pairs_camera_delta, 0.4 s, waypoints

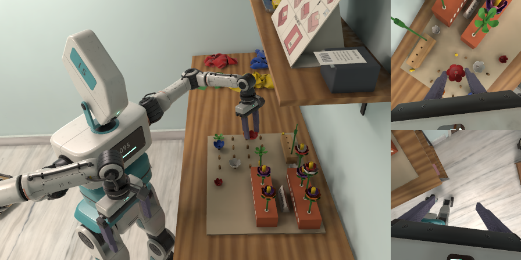R -186 290 995, 8 79 61, -59 53 -61, 128. L 260 14 1579, 17 83 52, -73 46 -50, 56. Base. Camera 1164, -8 -79 -61

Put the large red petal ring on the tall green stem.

R: position x=+0 y=+0 z=+0 | L: position x=+5 y=-1 z=-149 rotation rx=-0.2 ry=+0.0 rz=+0.1 grip=-3 | base forward=+0 left=+0 turn_left=+0.0
